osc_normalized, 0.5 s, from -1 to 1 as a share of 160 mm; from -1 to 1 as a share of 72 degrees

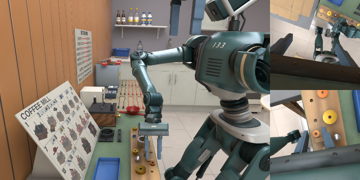R 360 118 812, 7 45 -89, 99 -14 0, 34. L 350 261 1248, 0 0 -100, 0 -100 0, 110. Base. Camera 533 688 1224, -16 -95 -26, -99 16 3

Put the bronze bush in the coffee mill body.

[-0.001, 0.002, -0.125, 0.000, 0.000, 0.000, 0.39, 0.000, 0.000, 0.000, 0.000, 0.000, 0.000, -1.00, 0.000, 0.000, 0.000]
